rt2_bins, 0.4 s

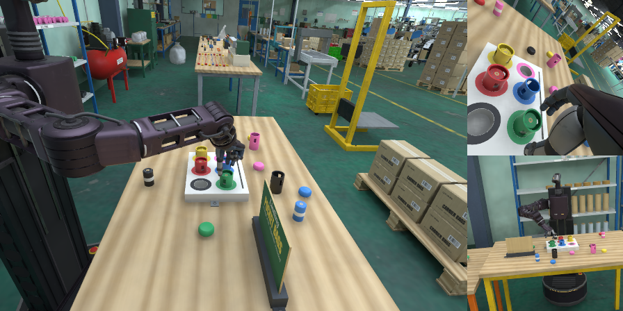R 581 -54 964, 0 0 -100, 35 94 0, 50, tips 13 8 105, 20 70 105, 5 71 105, -8 34 49, -18 34 45. Base. Camera 621 -672 1343, -3 88 -48, 100 7 7

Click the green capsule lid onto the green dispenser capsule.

0 116 67 108 128 128 128 77 128 129 128 127 128 128 128 127 128 128 129 131 128 128 130 128 128 128
